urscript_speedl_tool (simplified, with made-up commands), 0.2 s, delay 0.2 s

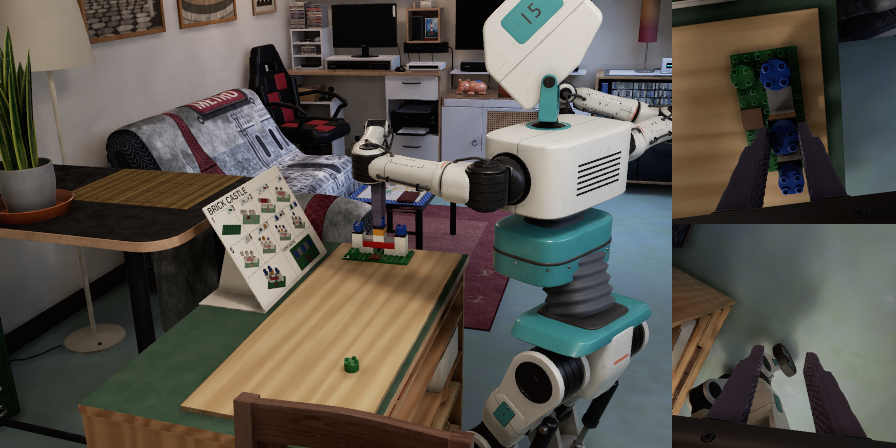R 621 609 2038, 0 100 0, 100 0 1, 44. L 95 681 1974, 0 100 0, 33 0 94, 30. Base. Camera 803, -1 33 94, 100 4 0

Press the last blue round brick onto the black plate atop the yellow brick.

right: speedl(in_tool([0.000, 0.000, 0.000, 0.00, 0.00, 0.00]), a=5)
right: rq_move(168)
left: speedl(in_tool([0.003, -0.006, -0.013, 0.00, 0.00, 0.00]), a=5)
left: rq_move(215)
set_base([0.000, 0.000, 0.00])
